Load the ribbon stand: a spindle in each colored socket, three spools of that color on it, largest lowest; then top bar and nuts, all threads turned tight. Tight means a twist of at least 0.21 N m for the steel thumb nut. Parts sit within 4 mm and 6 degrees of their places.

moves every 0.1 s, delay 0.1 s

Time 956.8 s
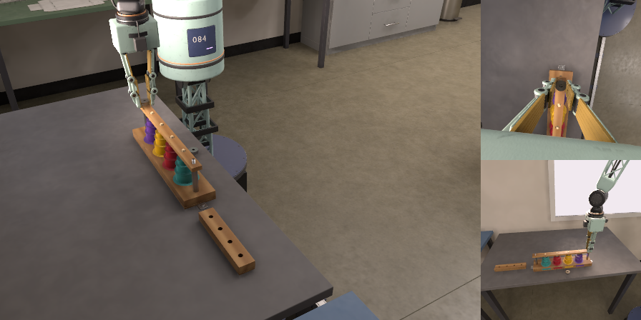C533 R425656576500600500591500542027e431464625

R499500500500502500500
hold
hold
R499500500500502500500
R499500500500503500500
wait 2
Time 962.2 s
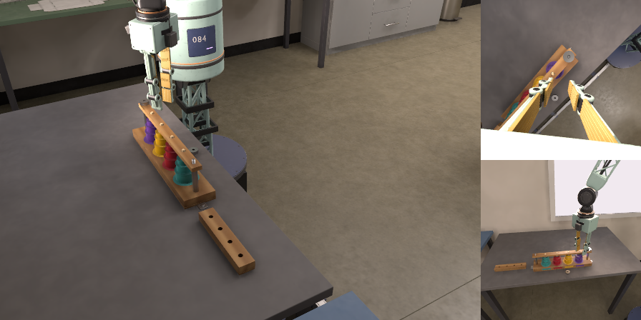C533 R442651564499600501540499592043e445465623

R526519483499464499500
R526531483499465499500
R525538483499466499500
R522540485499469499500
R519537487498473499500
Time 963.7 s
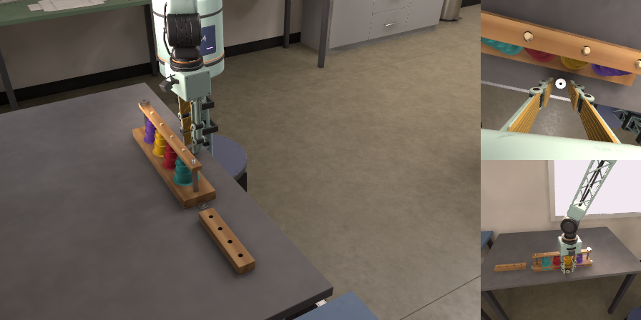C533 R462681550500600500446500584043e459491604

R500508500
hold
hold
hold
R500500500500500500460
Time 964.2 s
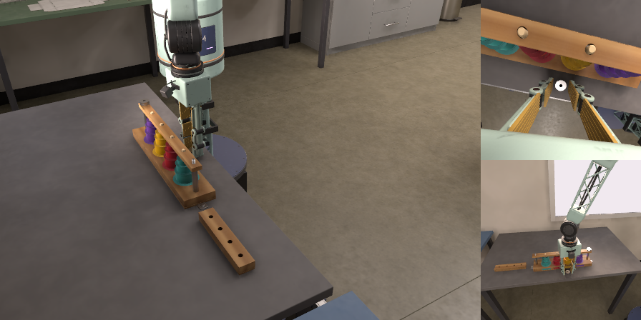C533 R462684550500600500446500584043e459493602

R500500500500500500460
R500500500500500500460
R500500500500500500466
R500500500
hold
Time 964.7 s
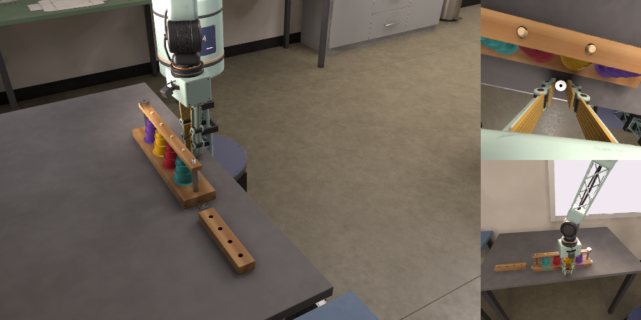C533 R462684550500600500446500584029e459493602

R500498500
R500490499500499500500
R500480497500496500500
R501470489500488500500
R502464480501479500500
R503459473501472500500
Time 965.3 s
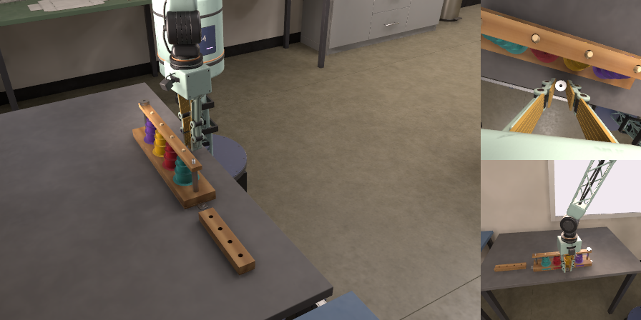C533 R462676548500600499438501579029e458488605

R504459471501469500500
R504462469500467500500
R504467468500466500500
R503478467499466500500
R503488468499466500500
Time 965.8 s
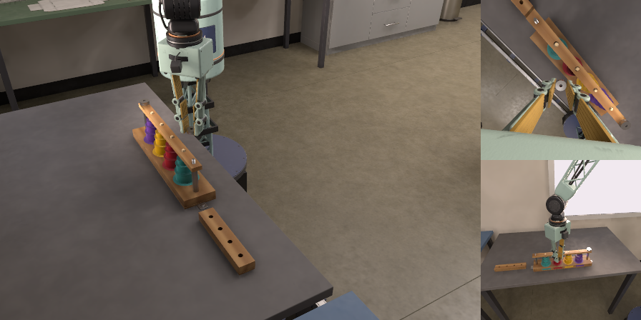C533 R464655533500600501405500531029e459482609

R504494468499465500500
R504496467499465500500
R504496467499466500500
R503497468499466499500
R503496468498466499500
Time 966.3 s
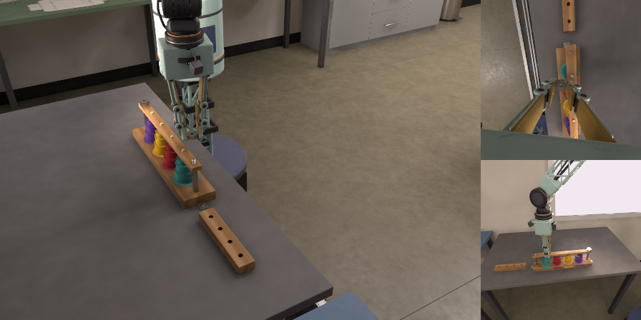C533 R466650515500600502406500466029e459490604

R503496468498466499500
R503496469498467500500
R503498472498469500500
R503503479498477500500
R502509487498486500500
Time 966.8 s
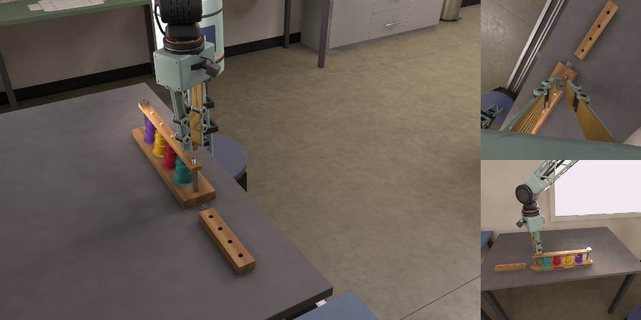C533 R468648498500600501444501417029e460502598

R501508493498493500500
R500502498
hold
hold
R500504500
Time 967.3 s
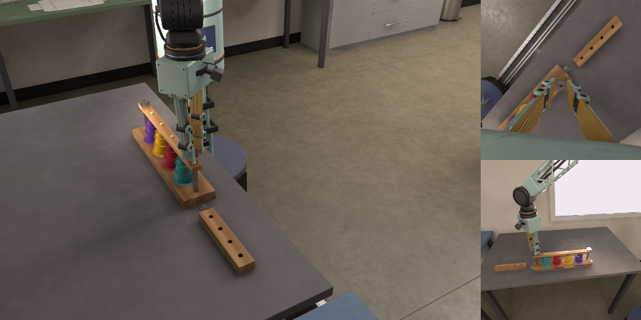C533 R468650495500600499456499410029e460505596

R500508499
R500510499
R500508500
R500504500
R500502500
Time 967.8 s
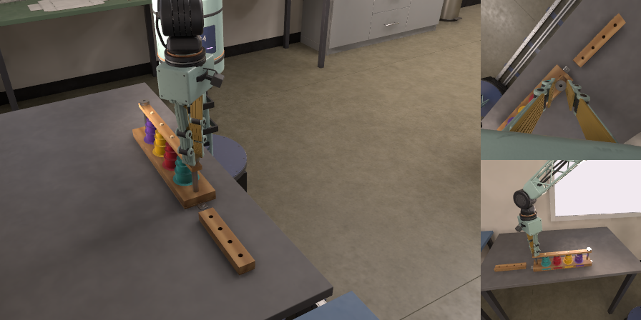C533 R468654494500600500456500410029e460507595

hold
hold
R500502500500508500500
R500502500500517500500
R500502500500528500500
R500502500500536500500
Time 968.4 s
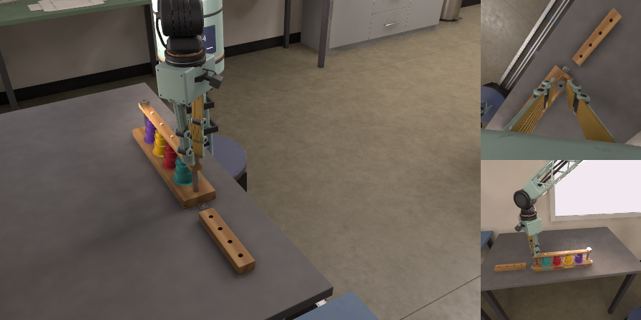C533 R468654495500600500445500416029e460507595

R500502500500540500500
R500502500500541500500
R500502500500541500500
R500502500500541500500
R500502500500541499500
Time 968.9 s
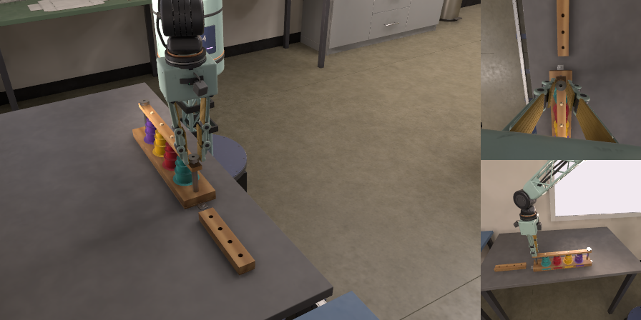C533 R468654495500600500403500474029e461507595

R500502500500541500500
R500502500500541500500
R500502500500541500500
R499502500500541500500
R500502500500541500500
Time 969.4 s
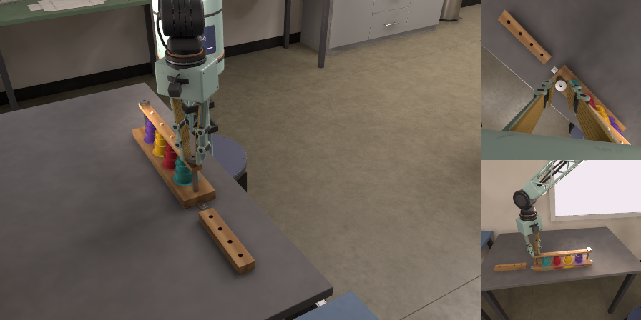C533 R468654494500600500413500549029e461508595

R500502500500541500500
R500502500500541500500
R500502500500541500500
R499502500499541500500
R499502500500541500500
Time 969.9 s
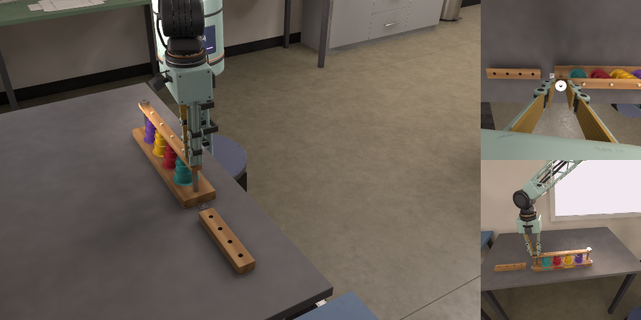C533 R468654494500600500471500596029e461508595

R500502500500541500500
R500502500500541500500
R500501500499540500500
R499501500500540500500
R500501500500541500500
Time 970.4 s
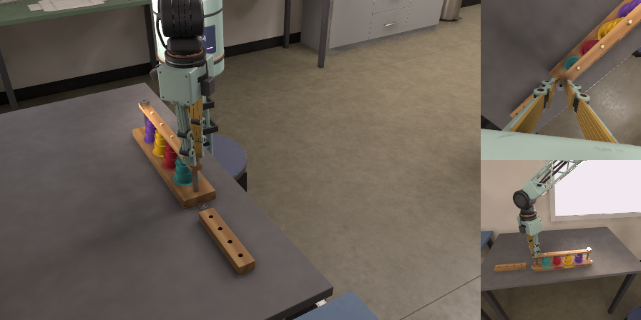C533 R468654494500600500546500589029e460508595

R500501500500541500500
R500501500499541500500
R500501500500537500500
R500501500500523500500
hold
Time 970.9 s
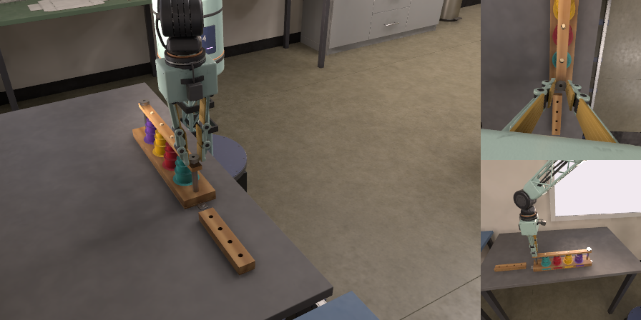C533 R468654494500600500594500533029e460508595

hold
hold
R500501500500500500510
hold
hold
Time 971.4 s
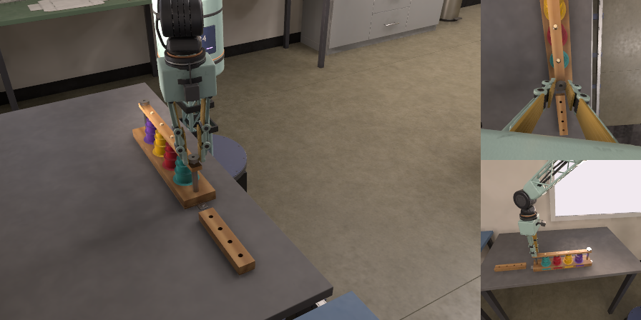C533 R468654494500600500597500526030e460508595

hold
R500500500500496500500
R500500500500488500500
R500500500500478500500
R500499500500468500500
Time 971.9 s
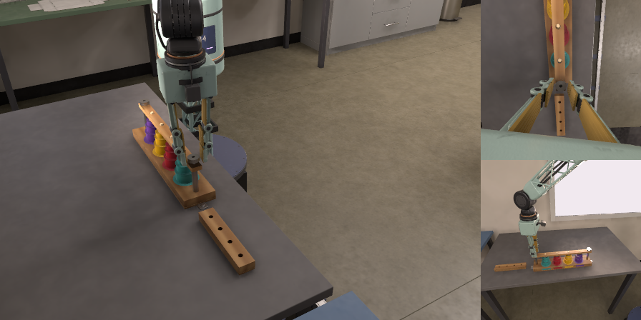C533 R468655495500600500594500534039e460508595

R500500500500462500500
R500500500500460500500
R500500500500460500500
R500500500500460500500
R500500500500460500500
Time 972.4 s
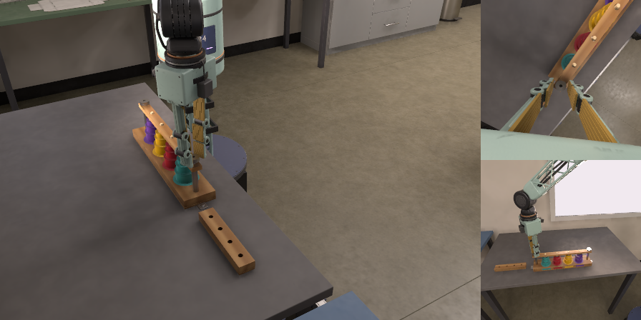C533 R468655495500600500551500586039e460508595

R499500500500460500500
R499500500500460500500
R500500500500460500500
R501500500500461500500
R500500500500461501500
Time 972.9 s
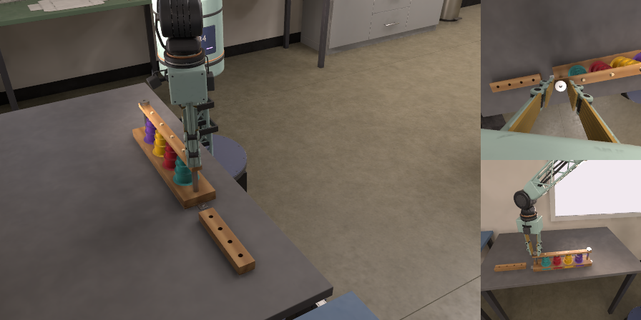C533 R468655495500600500477500597039e460508595

R500500500500460501500
R500500500500460500500
R500500500500460500500
R500500500500460500500
R500500500500460500500
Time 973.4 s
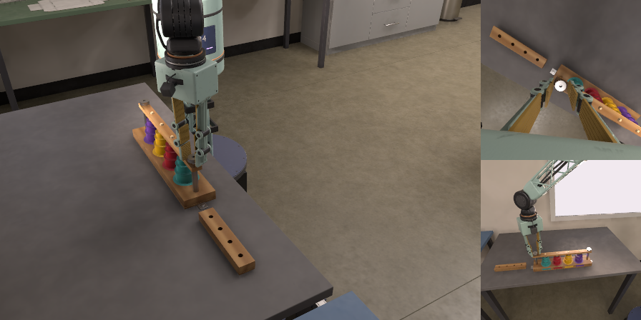C533 R468655495500600500416500554039e460507595

R500500500500461500500
R500500500500461500500
R500500500500460500500
R500500500500460500500
R500500500500460500500
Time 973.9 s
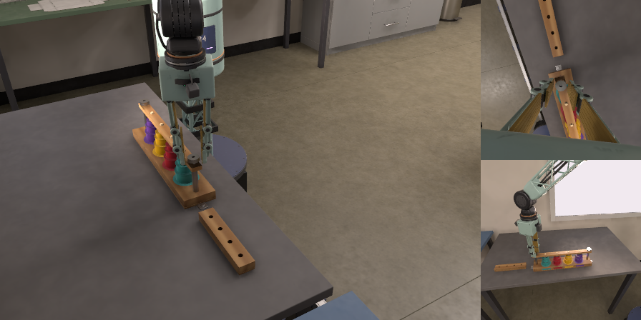C533 R468655495500600500402500481039e460507595

R500500500500461500500
R500500500500461500500
R500500500500460500500
R500500500500460500500
R499500500500460500500
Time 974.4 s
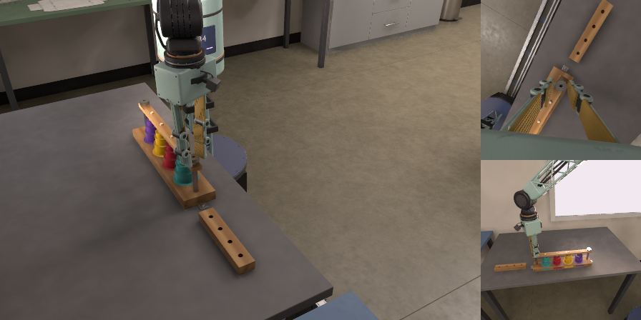C533 R468655495500600500442500419039e460508595

R500500500500461500500
R500500500500461500500
R500500500500460500500
R500500500500460500500
R500500500500460500500
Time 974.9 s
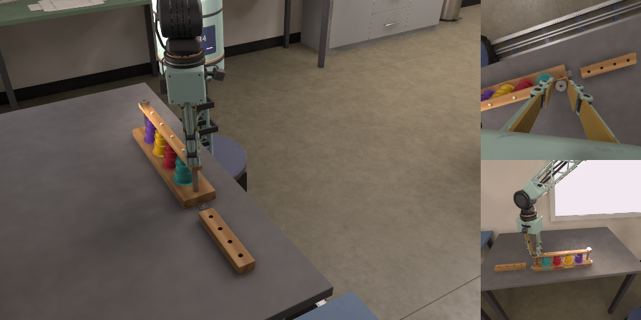C533 R468655495501600500514500401039e460508595

R500500500499460500500
R500500500499461500500
R500500500500461500500
R500500500500460500500
R500500500500460500500
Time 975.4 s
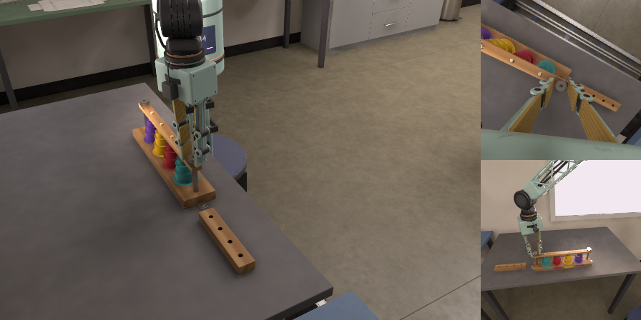C533 R468655495500600500578500438039e460508595

R500499500500461500500
R500500499500472500500
hold
R500500500500498500500
hold
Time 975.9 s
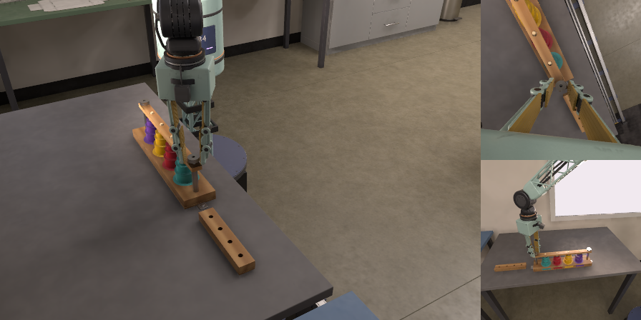C533 R468654494500600500599500489039e460508595

R500500500500501500461
hold
hold
hold
hold
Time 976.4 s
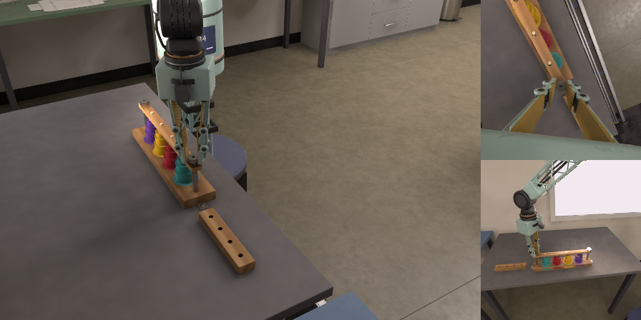C533 R468654494500600500599500489027e460508595

R500500500500505500500
R500500500500513500500
R500500500500524500500
R500500500500534500500
R500500500500539500500
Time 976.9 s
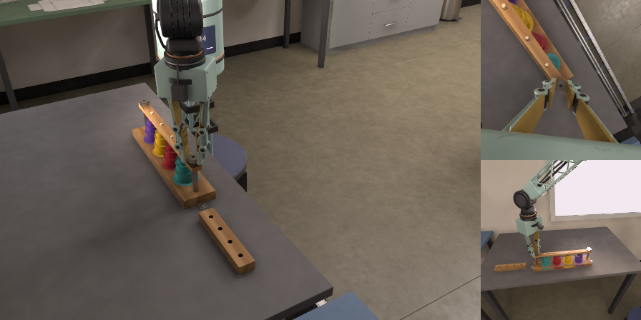C533 R468654494500600500593500463027e460508595

R500500500500540500500
R500500500500540500500
R500500500500540500500
R500500500500540500500
R500500500500540500500
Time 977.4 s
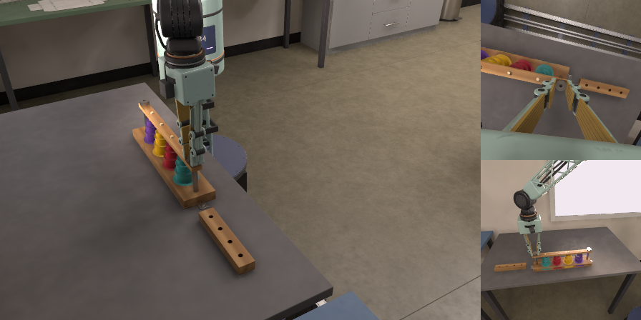C533 R468655494500600500541500409027e460508595

R500500500500540500500
R500500500500540500500
R500500500500539500500
R500500500500540500500
R500500500500540500500
